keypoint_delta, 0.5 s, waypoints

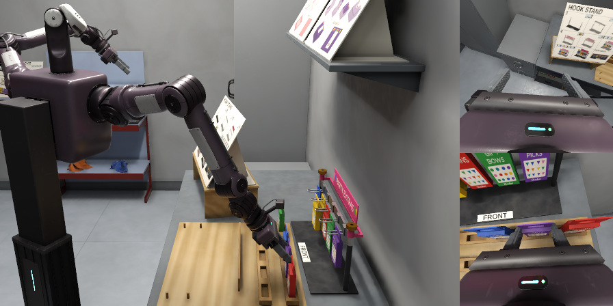R 170 737 1177, 64 77 -2, -3 0 -100, 57. L -465 317 2030, 68 72 16, 23 0 -97, 110. Base. Camera 827, 0 33 94, 100 0 0

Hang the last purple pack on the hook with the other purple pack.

R537448492498500498501500507 L500500500499500500499500500 B500500500
